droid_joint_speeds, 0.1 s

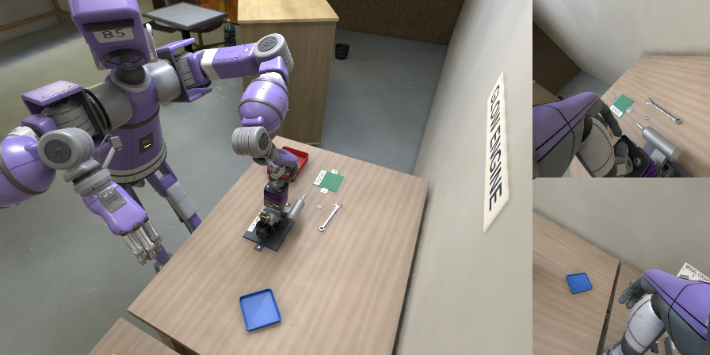R joints 125 80 -78 132 77 -83 53, 428 -272 262, 0 0 -100, 100 -1 0, 69, tips 15 5 125, 21 89 125, 4 89 126, -12 89 122. L joints 134 21 -115 97 88 -103 151, 503 130 158, 0 0 -100, -17 -98 0, 4, tips 18 -33 106, 18 -61 108, 7 -43 74, -10 -41 66. Torso joints 441. Base. Camera 876 -425 796, -46 58 -68, 79 61 -1

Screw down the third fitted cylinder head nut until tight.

[0.00, 0.00, 0.00, 0.01, 0.00, -0.01, 0.01, 0.28, 0.000, 0.000, 0.000, 0.000, 0.000, 0.000, 0.000, 0.000, 0.000, 0.000, 0.000, 0.000, -0.01, 0.01, -0.01, 0.01, -0.01, 0.01, 0.01, 0.97, -0.010, -0.009, 0.000, -0.005, 0.022, 0.001, 0.000, 0.000, 0.000, 0.000, 0.000, 0.000, 0.000, 0.000, 0.000, 0.00]
